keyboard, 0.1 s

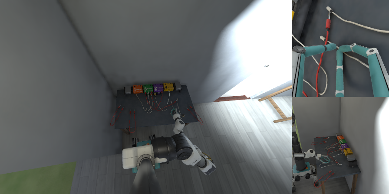R 352 1177 451, 4 59 81, -3 81 -59, 5, tips 0 -18 199, 4 0 198, -4 0 198. Base. Camera 1188, 0 88 47, 100 0 0

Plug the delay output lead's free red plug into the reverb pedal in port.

> z2
